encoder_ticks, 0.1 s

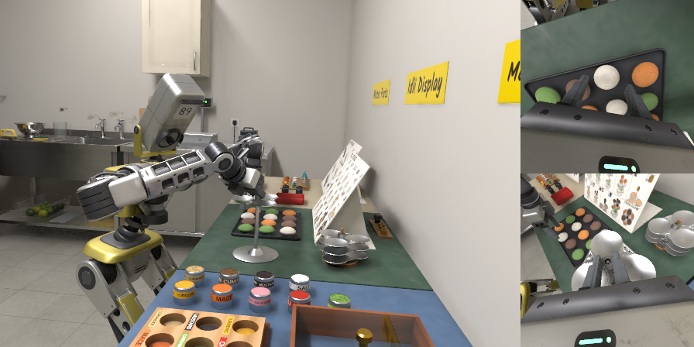R joints 101 49 -79 101 -54 58 -29, 461 -57 187, 14 81 -57, 98 -17 0, 20. L joints 131 65 -112 133 -63 93 -122, 285 234 63, -8 1 -100, 12 99 0, 66. Torso joints 259. Base. Camera 947 -1058 441, -43 89 -17, 90 44 4
3197,2607,1150,3194,1438,2708,1713,20,3538,2789,776,3560,1330,3107,656,66,259,0,0,2048

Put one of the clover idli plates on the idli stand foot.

3171,2623,1122,3220,1426,2668,1691,0,3538,2788,776,3560,1330,3107,656,66,259,0,0,2048
